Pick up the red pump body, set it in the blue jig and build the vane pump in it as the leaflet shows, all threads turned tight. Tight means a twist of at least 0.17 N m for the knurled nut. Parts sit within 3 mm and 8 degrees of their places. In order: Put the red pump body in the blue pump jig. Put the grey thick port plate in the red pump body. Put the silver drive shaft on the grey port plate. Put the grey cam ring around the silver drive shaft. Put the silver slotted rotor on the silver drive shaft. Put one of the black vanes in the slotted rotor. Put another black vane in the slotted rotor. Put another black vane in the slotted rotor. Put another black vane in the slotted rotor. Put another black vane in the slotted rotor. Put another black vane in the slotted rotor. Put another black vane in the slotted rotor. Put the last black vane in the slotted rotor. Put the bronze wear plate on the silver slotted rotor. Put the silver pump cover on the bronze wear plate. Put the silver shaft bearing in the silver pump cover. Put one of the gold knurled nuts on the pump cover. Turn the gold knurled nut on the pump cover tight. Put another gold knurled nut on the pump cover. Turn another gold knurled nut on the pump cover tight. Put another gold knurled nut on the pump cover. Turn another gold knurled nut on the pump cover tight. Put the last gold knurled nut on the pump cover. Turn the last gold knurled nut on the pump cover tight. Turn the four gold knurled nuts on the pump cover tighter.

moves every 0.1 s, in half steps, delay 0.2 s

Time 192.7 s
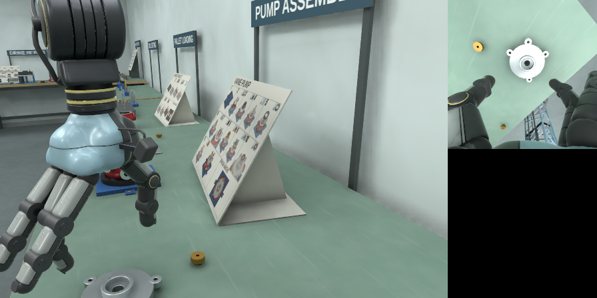C516 R464564354499600501440500420112t500432675i530624657m500567678r470625657e406431435

R505522493
hold
R499502501
hold
hold
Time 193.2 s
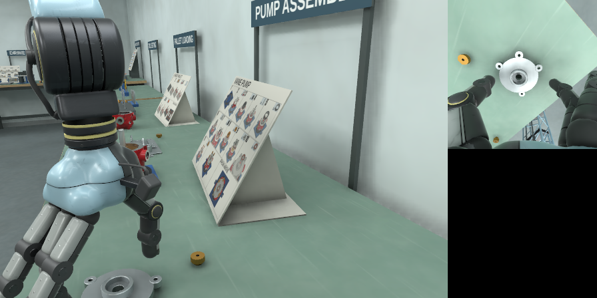C516 R466571349500600500441500420112t500432675i530624657m500567678r470625657e410438428

hold
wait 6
R501522510
R502542517
R503550516
R501536504
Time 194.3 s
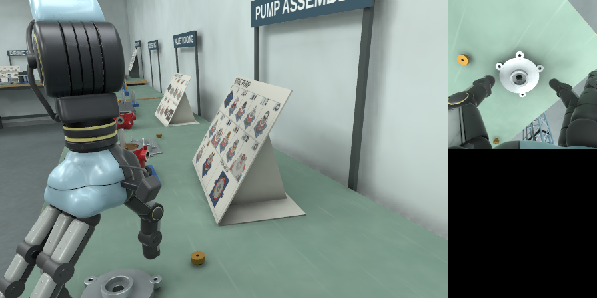C516 R466574350500600500441500420112t500432675i530624657m500567678r470625657e410438428

R497520500
hold
hold
hold
Rt500507500m500498500
R500500500500498500500t500510500m500495500
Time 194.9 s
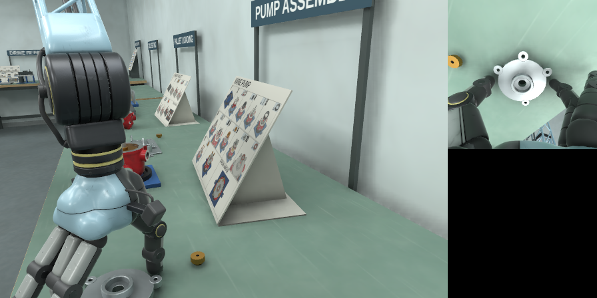C516 R466580351500600500441500420112t500432675i530624657m500567678r470625657e412442428

Rt500508500
R500500500500502500500t500502500m500495500
Rt500495500m500495500
Rm500495500
R500498500m500495500
Rm500495500
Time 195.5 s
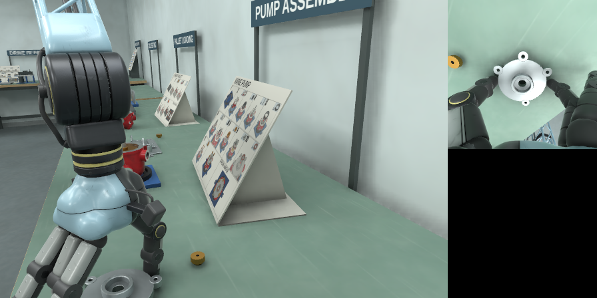C516 R466580351500600500440500420100t500438676i530624657m500561678r470625657e413442428

Rm500495500
Rt500505500m500496500r500499501
Rt500508501i500497502m500492500r500495504
Rt500512501i500493506m500487500r500493506
Rt500511500i500493506m500485499r500493506
Rt500511500i500492506m500483499r500492506
